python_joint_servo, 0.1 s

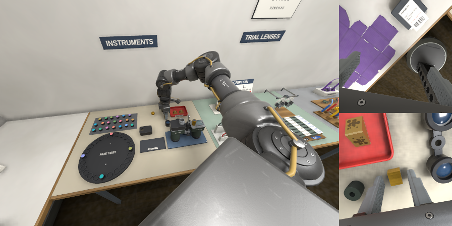R joints 96 39 -123 78 -62 11 -110, 579 -391 882, 0 0 -100, -87 48 0, 38. L joints -3 142 2 102 -73 50 112, 372 529 1269, 0 0 -100, 0 -100 0, 110. Torso joints 765. Base. Head -39 44. Camera 114 -52 1465, 56 -45 -70, -63 -78 0
right.servo_j([1.683, 0.676, -2.153, 1.368, -1.082, 0.187, -1.924])
right.gripper.move(0.038)
left.servo_j([-0.051, 2.479, 0.038, 1.779, -1.271, 0.871, 1.963])
left.gripper.move(0.110)
torso.move(0.765)
base.move(0.000, 0.000, 0.000)
head.move(-0.679, 0.769)

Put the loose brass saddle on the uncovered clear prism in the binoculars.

right.servo_j([1.682, 0.675, -2.153, 1.365, -1.082, 0.188, -1.925])
right.gripper.move(0.000)
